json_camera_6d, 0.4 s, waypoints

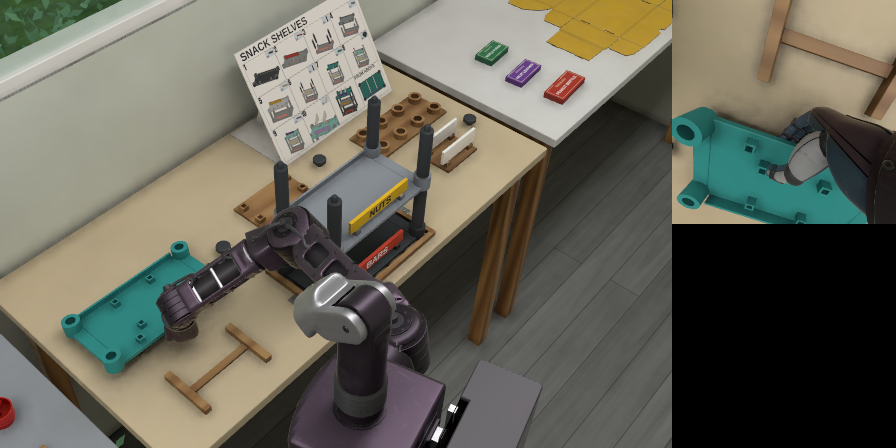R -314 177 1737, -33 -31 89, 18 90 39, 30, tips 12 17 104, 18 59 105, 3 61 105, -10 62 102, -23 64 92. Base. Camera 1405, 1 -70 -71
{"arm": {"position": [-0.314, 0.177, 1.737], "rotation": [0.925, -0.292, 0.245, 0.182, 0.903, 0.388], "gripper": 0.030, "thumb": [0.012, 0.017, 0.104], "index": [0.018, 0.059, 0.105], "middle": [0.003, 0.061, 0.105], "ring": [-0.010, 0.062, 0.102], "little": [-0.023, 0.064, 0.092]}, "base": [0.000, 0.000, 0.000]}

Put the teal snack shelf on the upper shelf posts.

{"arm": {"position": [-0.315, 0.174, 1.739], "rotation": [0.820, -0.330, 0.467, 0.126, 0.901, 0.415], "gripper": 0.031, "thumb": [0.012, 0.017, 0.104], "index": [0.018, 0.060, 0.105], "middle": [0.003, 0.062, 0.105], "ring": [-0.010, 0.062, 0.102], "little": [-0.023, 0.062, 0.092]}, "base": [0.000, 0.000, 0.000]}
